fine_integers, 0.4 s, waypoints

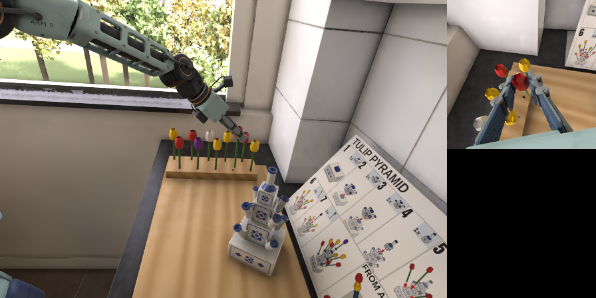R 754 172 1113, 70 7 -72, 14 -99 4, 26. Base. Camera 447 -464 1468, 33 80 -51, 94 -34 8
75402,17226,111323,-28887,-2253,-11803,2604,0,0,0

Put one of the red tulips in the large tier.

71466,4303,114584,-32122,-6009,-12093,1702,3,1,0
